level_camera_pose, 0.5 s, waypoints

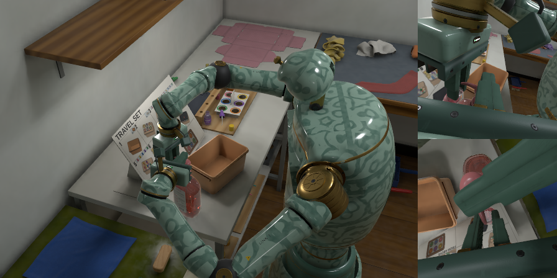R -130 912 1015, 1 100 -1, -64 0 -77, 16. L -91 860 978, 33 18 93, 94 -1 -33, 0. Base. Camera 1898, -1 63 78, 100 2 0
R468728504501600499436500423016 L477715495533518593594499467000 B500500500

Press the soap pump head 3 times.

R468728503501600499436500423000 L477715494533518593594500467000
